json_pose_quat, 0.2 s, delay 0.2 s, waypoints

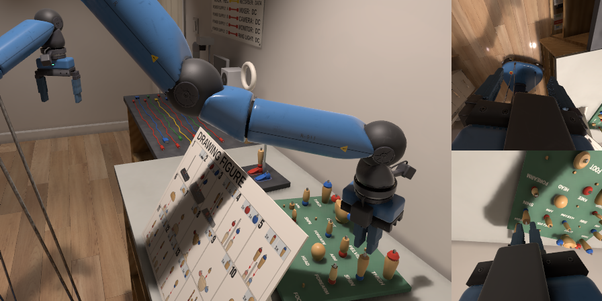R 0 -785 890, 12 -13 -98, 74 68 0, 15. L 512 14 1009, 0 0 -100, 0 -100 0, 94. Base. Camera -553 -503 1325, 91 0 -41, 1 -100 3
{"right": {"position": [0.000, -0.785, 0.890], "rotation": [0.083, 0.401, 0.911, -0.036], "gripper": 0.015}, "left": {"position": [0.512, 0.014, 1.009], "rotation": [0.000, 1.000, 0.000, 0.000], "gripper": 0.094}, "base": [0.000, 0.000, 0.000]}

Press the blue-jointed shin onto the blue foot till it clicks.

{"right": {"position": [-0.001, -0.786, 0.889], "rotation": [0.080, 0.396, 0.914, -0.034]}, "base": [0.000, -0.001, 0.001]}
